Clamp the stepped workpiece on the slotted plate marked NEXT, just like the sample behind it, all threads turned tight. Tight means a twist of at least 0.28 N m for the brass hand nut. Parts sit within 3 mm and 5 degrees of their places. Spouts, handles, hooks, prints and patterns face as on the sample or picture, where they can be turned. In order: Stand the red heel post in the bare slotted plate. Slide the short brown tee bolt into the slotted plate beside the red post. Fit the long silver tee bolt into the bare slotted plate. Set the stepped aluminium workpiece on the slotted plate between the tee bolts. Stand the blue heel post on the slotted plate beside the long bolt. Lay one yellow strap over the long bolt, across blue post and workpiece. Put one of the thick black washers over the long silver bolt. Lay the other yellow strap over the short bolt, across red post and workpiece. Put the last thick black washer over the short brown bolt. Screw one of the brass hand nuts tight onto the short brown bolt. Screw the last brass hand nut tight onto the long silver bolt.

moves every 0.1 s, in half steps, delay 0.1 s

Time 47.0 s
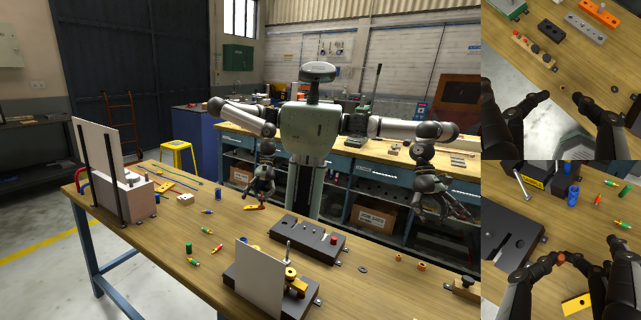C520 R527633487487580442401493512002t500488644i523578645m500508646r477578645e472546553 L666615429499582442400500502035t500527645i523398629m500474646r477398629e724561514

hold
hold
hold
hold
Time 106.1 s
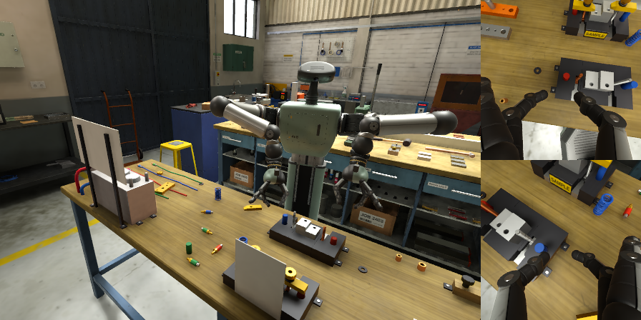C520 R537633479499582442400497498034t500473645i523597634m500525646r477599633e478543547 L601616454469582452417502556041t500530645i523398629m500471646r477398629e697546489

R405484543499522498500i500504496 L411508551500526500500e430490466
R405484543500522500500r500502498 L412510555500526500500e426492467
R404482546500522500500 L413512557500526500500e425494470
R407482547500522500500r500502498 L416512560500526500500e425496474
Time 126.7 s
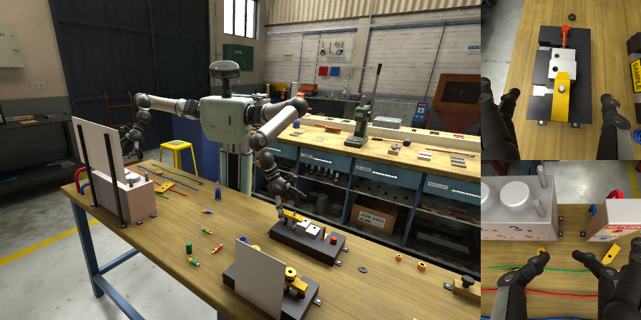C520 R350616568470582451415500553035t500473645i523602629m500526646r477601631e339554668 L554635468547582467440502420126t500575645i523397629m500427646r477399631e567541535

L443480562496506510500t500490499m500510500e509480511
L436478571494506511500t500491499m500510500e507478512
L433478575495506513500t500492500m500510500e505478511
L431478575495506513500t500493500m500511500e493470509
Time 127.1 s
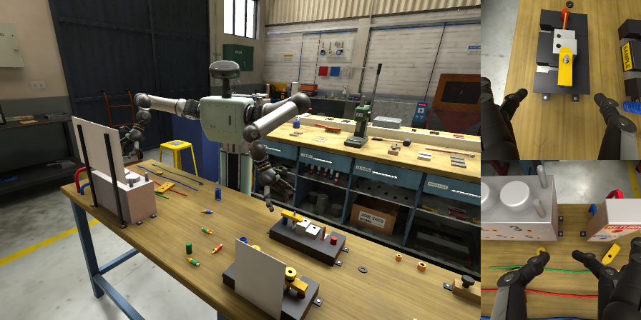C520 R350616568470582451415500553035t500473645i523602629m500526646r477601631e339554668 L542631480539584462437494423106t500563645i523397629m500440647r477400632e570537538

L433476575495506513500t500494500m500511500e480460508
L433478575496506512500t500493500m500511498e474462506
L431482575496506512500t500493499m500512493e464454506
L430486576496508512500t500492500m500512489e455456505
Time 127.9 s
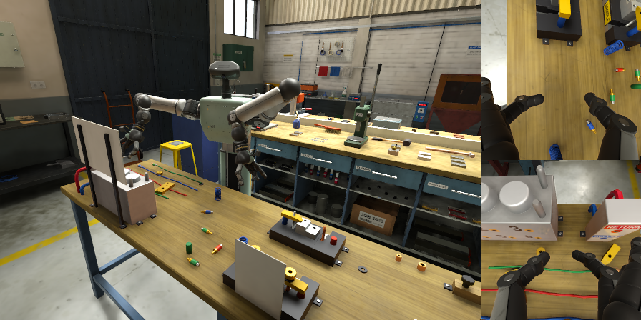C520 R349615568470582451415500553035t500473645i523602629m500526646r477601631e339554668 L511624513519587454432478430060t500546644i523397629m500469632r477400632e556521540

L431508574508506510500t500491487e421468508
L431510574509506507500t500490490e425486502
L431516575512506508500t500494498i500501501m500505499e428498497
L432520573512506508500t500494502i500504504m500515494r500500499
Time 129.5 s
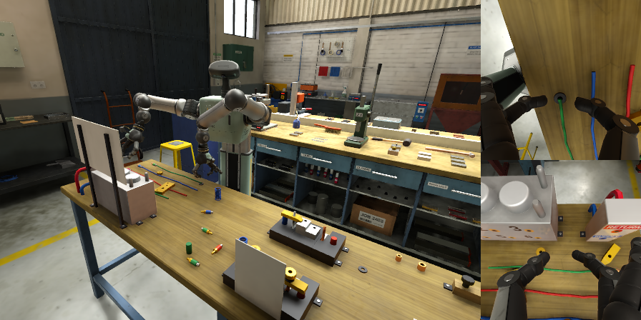C520 R349616569470582451415500553035t500473645i523602629m500526646r477601631e339553668 L450649576501600495422498438039t500529629i523398630m500473630r477402633e496536539

L488526518505502502500
L497520508r500496497
L502514504r500498498
L503510501r500497497
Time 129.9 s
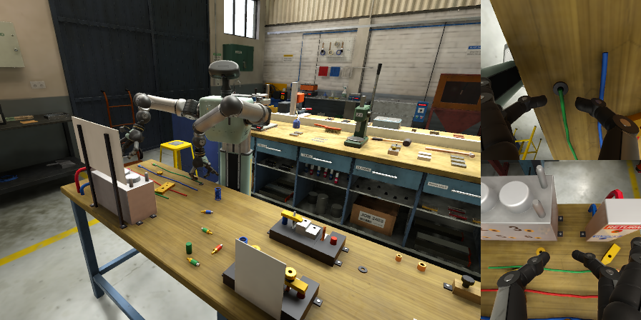C520 R349616568470582451415500553035t500473645i523602629m500526646r477601631e339553668 L446655581500600500421500439040t500530629i523398629m500473630r477400632e492542539

L503506501
hold
hold
hold
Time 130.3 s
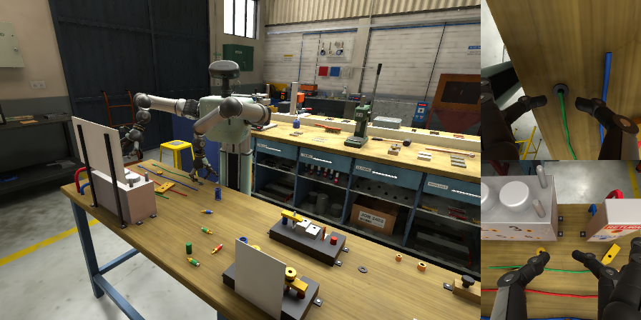C520 R349616568470582451415500553035t500473645i523602629m500526646r477601631e339553668 L446657581500600500421500439040t500530629i523398629m500473630r477398629e491544539

hold
hold
L504500498
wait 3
L502512504
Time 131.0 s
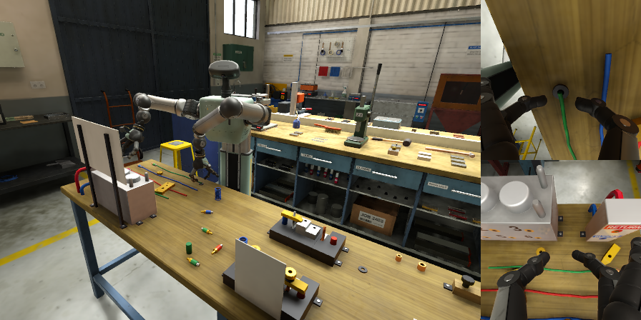C520 R349616568470582451415500553035t500473645i523602629m500526646r477601631e339553668 L446657581500600500421500439040t500530629i523398629m500473630r477398629e491544539

L500524506499500498500
L502526504
L503520501498500501500
L503510501
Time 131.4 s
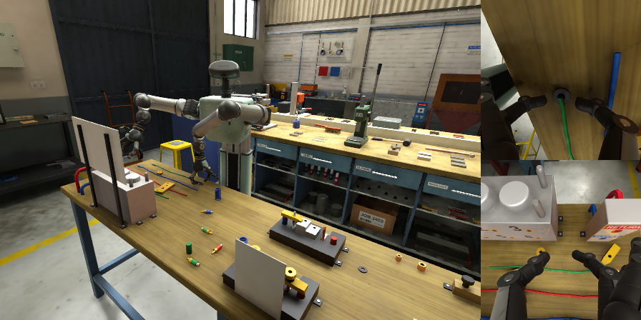C520 R349616568470582451415500553035t500473645i523602629m500526646r477601631e339553668 L446661581501600500421501439040t500530629i523398629m500473630r477398629e489547539

hold
hold
Lt500496500m500503500
Lt500494500m500505500
hold
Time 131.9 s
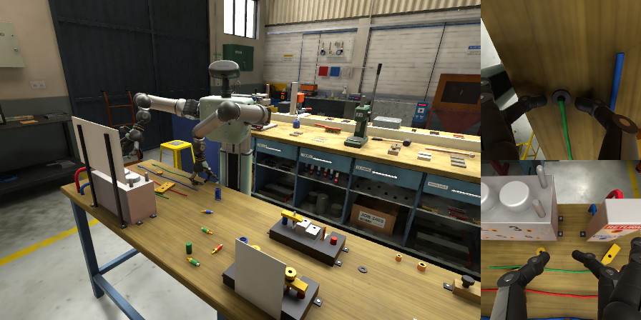C520 R349616568470582451415500553035t500473645i523602629m500526646r477601631e339553668 L446662581500600500421500439037t500528629i523398629m500474630r477398629e489548539

Lm500505500
Lt500498500m500505500
Lt500498500m500505500
Lt500497500m500505500
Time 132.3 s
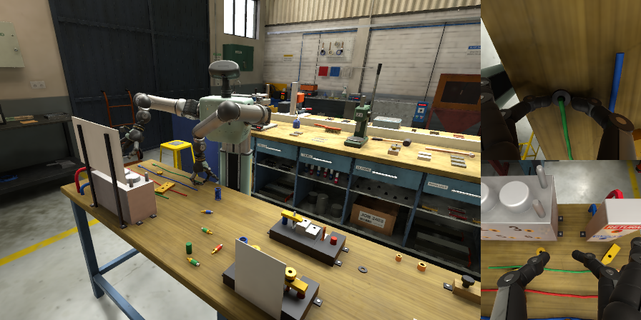C520 R349616568470582451415500553035t500473645i523602629m500526646r477601631e339553668 L446662581500600500421500439027t500524629i523398629m500480630r477398629e489548539

Lt500496500m500505500
Lt500499500m500502500
L503500501t500499498i500501501m500503498r500501501
Lt500498498i500506505m500505497r500506505
hold
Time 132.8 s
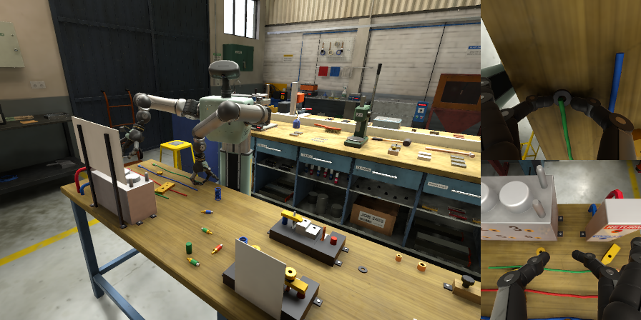C520 R349616568470582451415500553035t500473645i523602629m500526646r477601631e339553668 L446662581500600500421500439023t500523629i523398629m500482631r477398629e489548539

Lt500496499i500506505m500506498r500506505
Li500506505r500506505
Li500507505r500507505
Lt500496498i500507505r500507505
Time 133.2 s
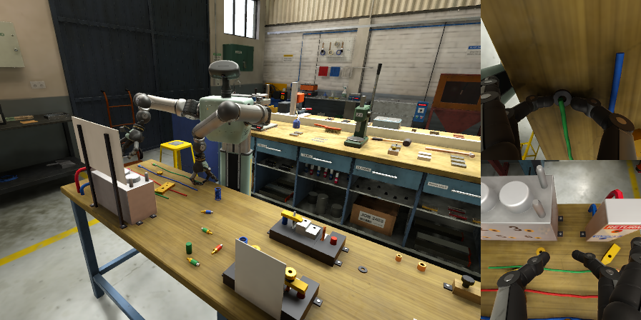C520 R349616568470582451415500553035t500473645i523602629m500526646r477601631e339553668 L446662581500600500421500439023t500523629i523404635m500482631r477404635e489548539

hold
L507500497i500504503r500505503
L516498491
L523498486i500501500r500503502e520494490
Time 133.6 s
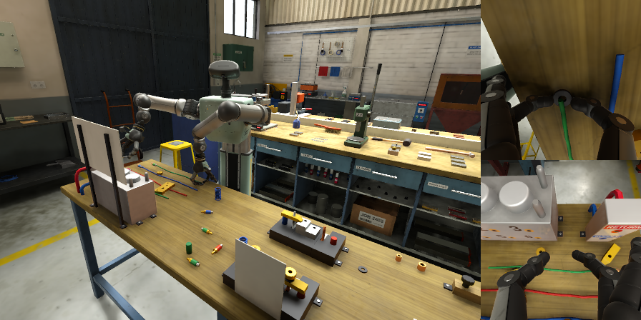C520 R349616569470582451415500553035t500473645i523602629m500526646r477601631e339553668 L447662581500600500421500439023t500523629i523411640m500482631r477412640e489548539

L526498485i500498499m500506497r500503502e520488492
L519494488i500499499e519490492
L509488494i500501500r500501500
L502480499i500501500
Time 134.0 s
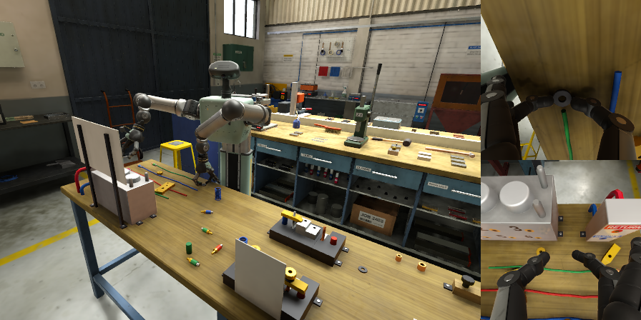C520 R350616568470582451415500553035t500473645i523602629m500526646r477601631e339554668 L451662578500600500421500439023t500523629i523411640m500482631r477415642e493546537

L501476502i500502501
L503462503i500504502r500502501
L503440501
L509422490498500501500
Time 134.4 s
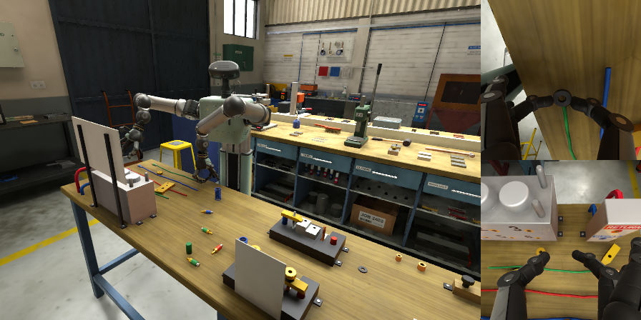C520 R349616568470582451415500553035t500473645i523602629m500526646r477601631e339554668 L451654578500600500421500439023t500523629i523415642m500482631r477416642e495542537

L522418474492502501500
L537434453486504502500e554438504
L550462432480506504500e558454500
L560484419476506505500e561472495
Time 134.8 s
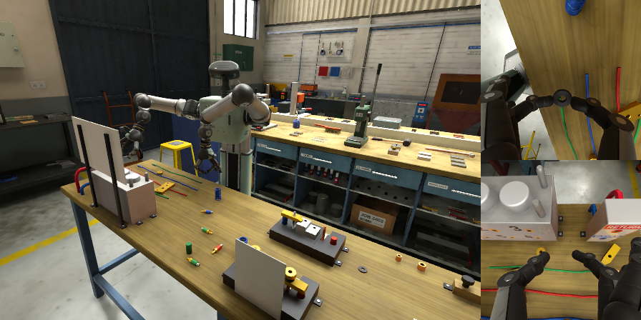C520 R349616569470582451415500553035t500473645i523602629m500526646r477601631e339554668 L455640572499600494420495440023t500523629i523417642m500482631r477417643e505529538

L562490414474506504500
L561492417474506504500
L561492417474506504500
L563492416473506507500
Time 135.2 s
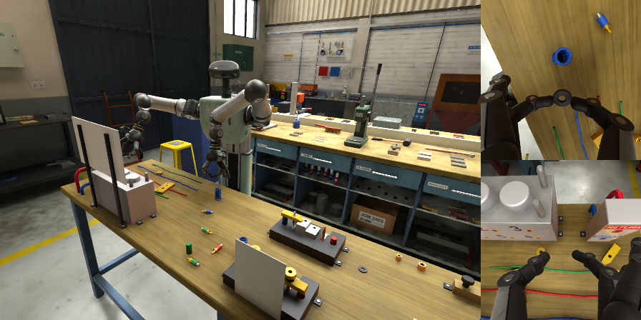C520 R349616568470582451415500553035t500473645i523602629m500526646r477601631e339553668 L469637550494596473417480448023t500523629i523417642m500482631r477417643e519524537

L562492419473506507500e576500495
L564492418474506504500e580506495
L564490418477506503500
L566490419479508502500e625546494
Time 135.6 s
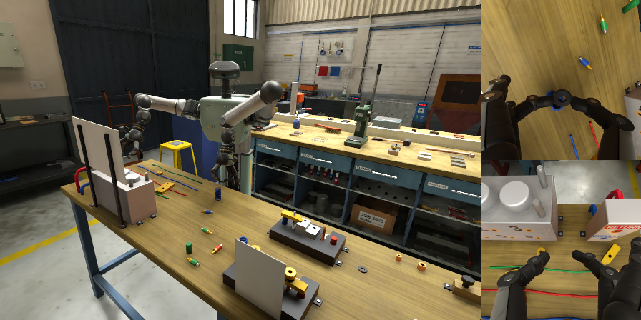C520 R349615568470582451415500553035t500473645i523602629m500526646r477601631e339554668 L482635531488589455416467457023t500523629i523417642m500482631r477418643e537525535

L567492421484508502500e646572503
L570492424490506502500e652580522
L573492425493506499500e648582539
L576490426497508497500
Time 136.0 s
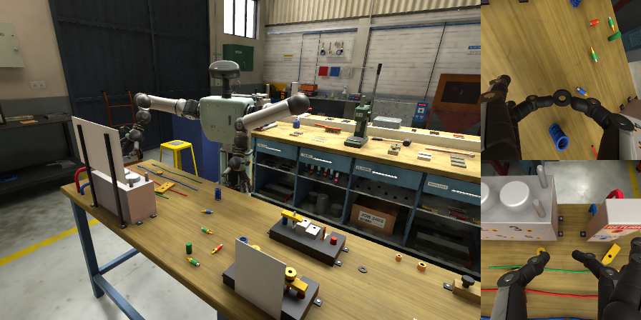C520 R350616568470582451415500553035t500473645i523602629m500526646r477601631e339554668 L496633513484584448414462465023t500523629i523417642m500482631r477418643e568538537

L578488427503508497500
L578488432509508496500
L581488433512508493500
L579488435516508491500
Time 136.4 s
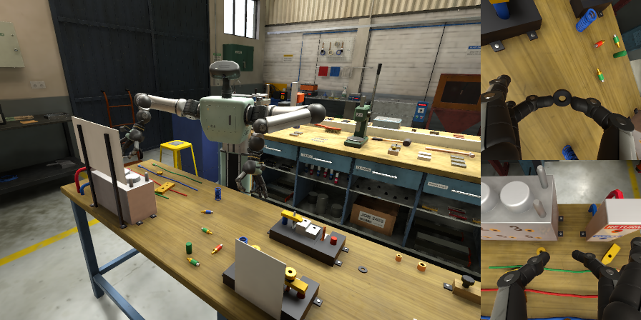C520 R350615568470582451415500553035t500473645i523602629m500526646r477601631e339554668 L514631497484586452411466469023t500523629i523417642m500482631r477418643e593550549

L580488437520508492500
L585488437526508489500e491484495
L585486439527508487500
L585484439529508486500
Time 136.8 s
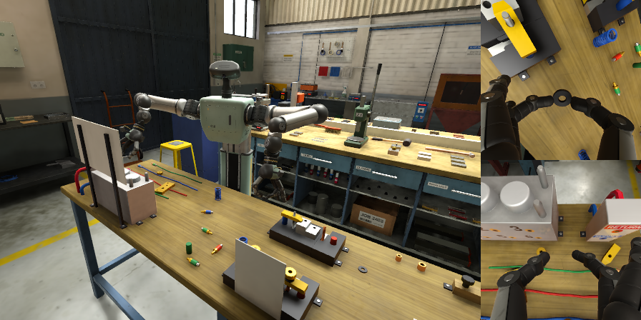C520 R350615568470582451415500553035t500473645i523602629m500526646r477601631e339554668 L532629482488594469407478470023t500523629i523417642m500482631r477418643e597551553

L588488440529508486500
L581488445527506487500
L573488451523506488500e416466448
L558492461518504491500
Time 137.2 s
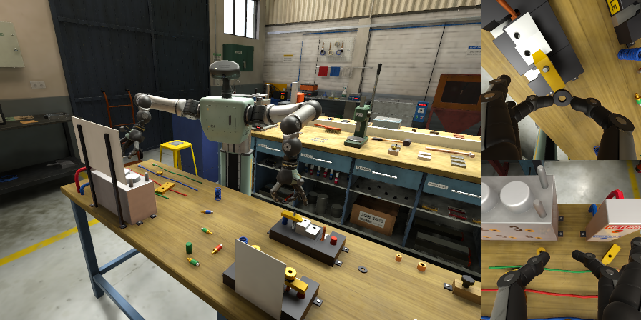C520 R350615568469582451415500553035t500473645i523602629m500526646r477601631e339554668 L550627470495599491404493472023t500523629i523417642m500482631r477418643e585546544

L541496473511502491500
L523506486507502495500
L511510495
L506512500499500498500
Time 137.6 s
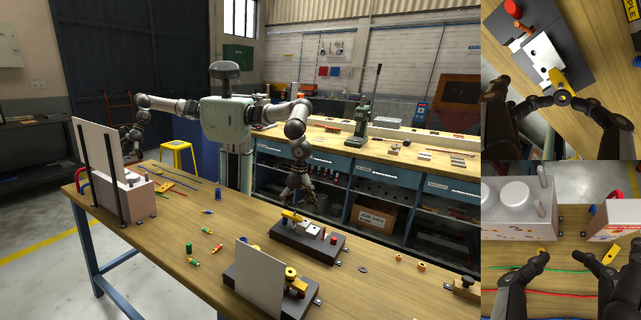C520 R350616568470582451415500553035t500473645i523602629m500526646r477601631e339554668 L558628465500600500403499474023t500523629i523417642m500482631r477418643e572543537

L503508501
L501504502
Lt500497499i500501501m500507496
hold
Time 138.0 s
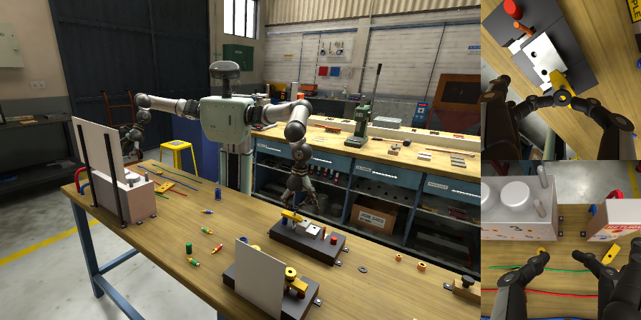C520 R350615568470582451415500553035t500473645i523602629m500526646r477601631e340554668 L558630464500600499403500474023t500523629i523417642m500482631r477418643e572544537

hold
hold
hold
L498498505
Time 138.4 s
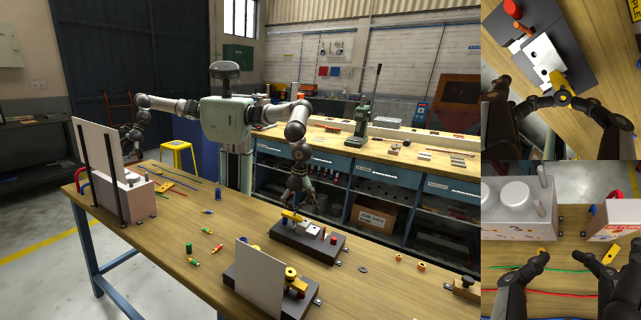C520 R350615568470582451415500553035t500473645i523602629m500526646r477601631e339554668 L558630464500600499403500474023t500524630i523417643m500483630r477418643e572544537

hold
hold
hold
L501508502503500501500
L503518501
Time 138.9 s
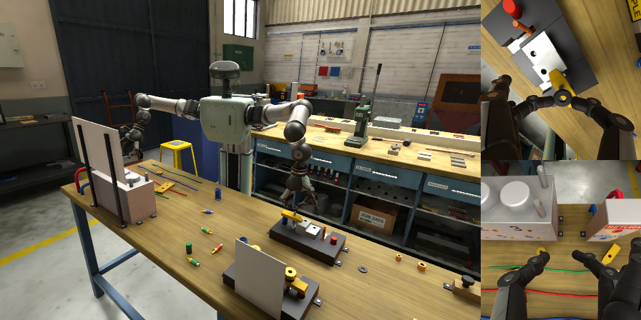C520 R350615568470582451415500553035t500473645i523602629m500526646r477601631e339554668 L558630465500600499403500474023t500524630i523418643m500483630r477418643e572544537

L503520501
L501516502
L502516504
L502518504
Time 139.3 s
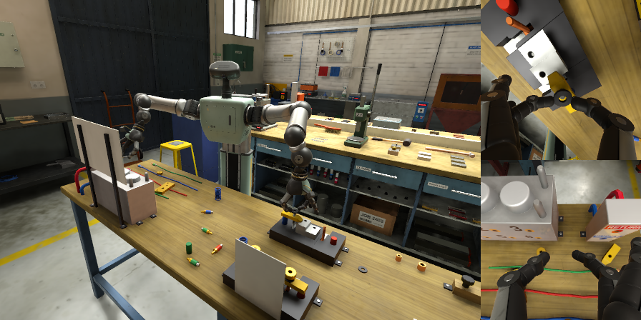C520 R350615568470582451415500553035t500473645i523602629m500526646r477601631e340554668 L558634464500600500403500474023t500524630i523418643m500483630r477418643e571546536

L499516503
L499512503
hold
L502500504t500496498i500500499m500505498
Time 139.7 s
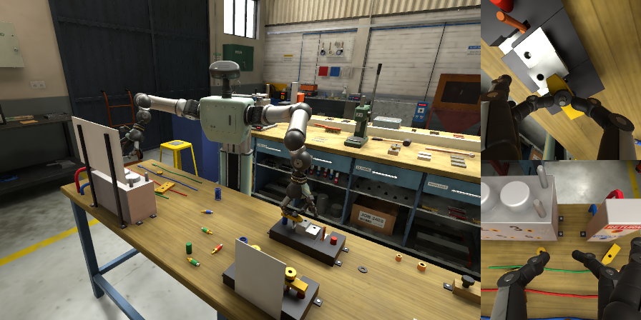C520 R350615568470582451415500553035t500473645i523602629m500526646r477601631e339554668 L558638465500600500403500474023t500524630i523418643m500483630r477418643e572548535

hold
hold
R492506507500506500500t500498500m500502500 Lt500497498i500499500m500504498
R482516514500512500500t500497500m500503500 Lt500499499i500500501m500501499
